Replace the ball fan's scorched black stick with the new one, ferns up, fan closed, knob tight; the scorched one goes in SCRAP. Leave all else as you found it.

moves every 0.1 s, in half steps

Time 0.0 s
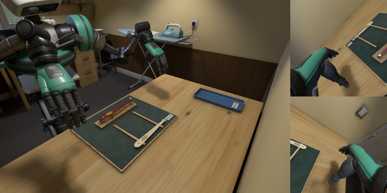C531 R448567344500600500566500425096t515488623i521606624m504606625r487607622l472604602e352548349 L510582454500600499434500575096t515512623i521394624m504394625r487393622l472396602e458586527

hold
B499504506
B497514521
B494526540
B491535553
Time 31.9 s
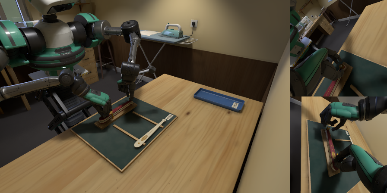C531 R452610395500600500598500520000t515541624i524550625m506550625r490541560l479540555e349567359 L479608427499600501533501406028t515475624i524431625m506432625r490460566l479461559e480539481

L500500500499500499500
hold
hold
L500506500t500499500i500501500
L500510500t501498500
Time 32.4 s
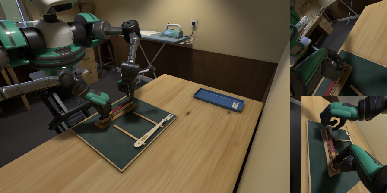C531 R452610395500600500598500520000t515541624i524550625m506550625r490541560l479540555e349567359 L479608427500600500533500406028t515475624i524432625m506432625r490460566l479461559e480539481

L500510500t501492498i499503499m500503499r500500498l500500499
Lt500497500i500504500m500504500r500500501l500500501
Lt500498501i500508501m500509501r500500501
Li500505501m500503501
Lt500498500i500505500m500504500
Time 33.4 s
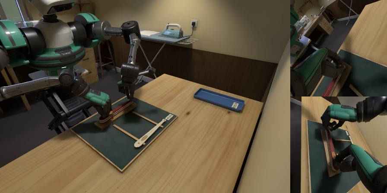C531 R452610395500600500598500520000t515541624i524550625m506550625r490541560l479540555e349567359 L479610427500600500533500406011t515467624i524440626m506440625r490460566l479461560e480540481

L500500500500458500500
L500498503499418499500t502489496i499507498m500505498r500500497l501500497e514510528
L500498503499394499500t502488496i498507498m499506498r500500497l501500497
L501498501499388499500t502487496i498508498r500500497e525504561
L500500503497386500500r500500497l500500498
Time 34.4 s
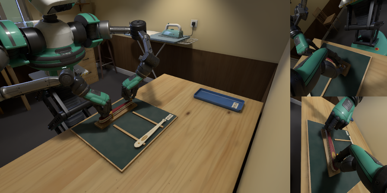C531 R452610395500600500598500520000t515541624i524550625m506550625r490541560l479540555e349567359 L480609427501600501593499538008t515466624i524442625m506443624r491459557l479460552e488541512

L500500503497386500500t502487496i499508498r499499499l500499499e495472596
L497500503499390499500
L497498503499404499500e489452553
L497500503499420499500t502489496i498507497m500504498r500498499l500499499
L499500501499430499500t502491498i498505498m500503499e489442512
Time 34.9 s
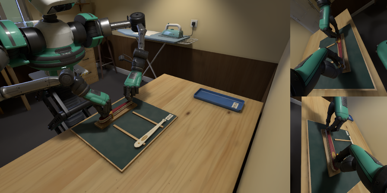C531 R452610395500600500598500520000t515541624i524550625m506550625r490541560l479540555e349567359 L480609428500600501531500595008t515466624i524442626m506442624r490458556l478459551e486532528

L499500501499432499500t502492498e490452504
L497498503499434499500t502491497i499506498e497486508
Re503504500 L496500501500434500500t502491497e504526513
L500500500501430499500t502492498m500503499e507548510
L501500499500412497500t502491497i499505498e510560493
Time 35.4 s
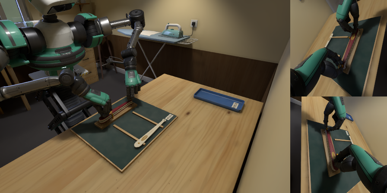C531 R452610395500600500598500520000t515541624i524550625m506550625r490541560l479540555e349567359 L479609428499600500476499597009t515466624i524442625m506442625r490457556l478458550e486531531

L500498500500396497500
L499498499497386497500
L500498497500386497500t502490497i499506498m500504498e511510404
L499498499500386497500t503489497i498507498m500505498
L500498500501386499500t503488497e496502385
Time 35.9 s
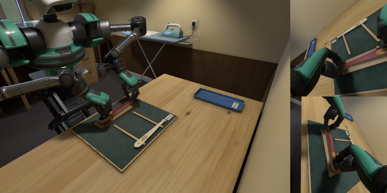C531 R452610395500600500598500520000t515541624i524550625m506550625r490541560l479540555e349567359 L479609427499600499408500539009t515466624i524442625m506442625r490457556l478458550e488538515

L500498500501386499500
L499498499503386497500t502489496e483512394
L497500500501386499500t501491497m500503498e475494401
L497498500501386499500t501493498i499506498m500503499e469462409
L499498501503386500500i499506498e462442416
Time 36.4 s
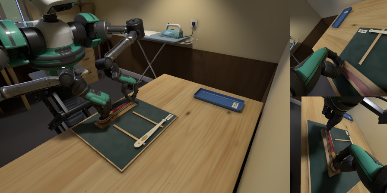C531 R452609395500600500598500520000t515541624i524550625m506550625r490541560l479540555e349567359 L479609427500600499416500446009t515466624i523441625m506442625r490457556l478458550e484536490

L499498501503398500500t501495499i500504499m500502500e463450429
L500496500500438500500t500498500i500501500m500500499
L500498500500476500500t500500499i500499500m500499499
Lt500501500i499498500m500499500
L499500501501500501500t501501500i499497500m500498500
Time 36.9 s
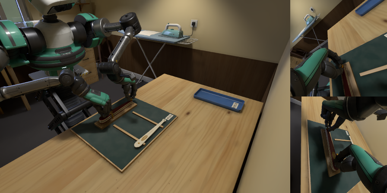C531 R452610395500600500598500520000t515541624i524550625m506550625r490541560l479540555e349567359 L479609427501600500449500414012t514468624i524440626m506441625r490457556l478458550e479530482

Lt501502500i500497500m500497500
Lt501504500i500496500m500496500
Lt500503500m500496500
Li500497500m500496500r500501502l500501501
Lr500502506l501502505
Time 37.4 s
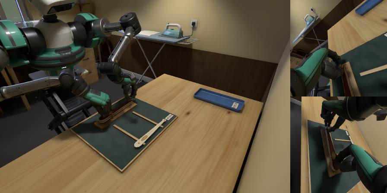C531 R452610395500600500598500520000t515541624i524550625m506550625r490541560l479540555e349567359 L478609427500600500449500414021t515472624i523435626m506436625r490457556l478458551e479530482

L500496500t500503500i500496500m500496501r500502504l501503505
L500492500m500496501r500503504l501501506
L500488500t500503500r500501505
Ll500500503
Lr500499503
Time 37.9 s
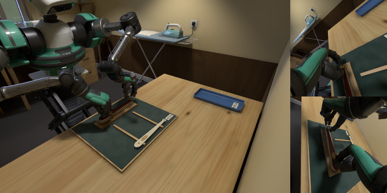C531 R452610395500600500598500520000t515541624i524550625m506550625r490541560l479540555e349567359 L478608427500600500449500414028t515475624i523432626m507431626r490460564l479461558e479530482

Ll500500501
Lr500500501l500500501
hold
L499500499500530500500e500486506
L499500499500572500500
L499498501501602501500e511464542
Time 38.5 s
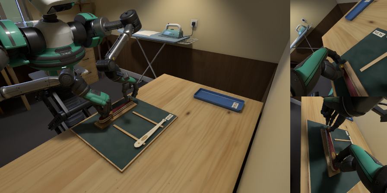C531 R452610395500600500598500520000t515541624i524550625m506550625r490541560l479540555e349567359 L478608427500600500425500434029t515475624i523431626m506431626r490460566l478461560e479527483

L498498504501610501500
L498498504500612503500e518466567
L500500503500612503500
L500500503501612501500e514476587
L499500501501612501500e519500604
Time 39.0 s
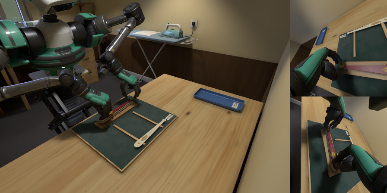C531 R452610395500600500598500520000t515541624i524550625m506550625r490541560l479540555e349567359 L479608427500600501403500524029t515475624i523431626m506431626r490460566l478461560e483520501

L496500501500612503500e522532623
L499500501500610503500e518550624
L501500501499606501500e506550611
L504500502499602501500
L503500503500594503500
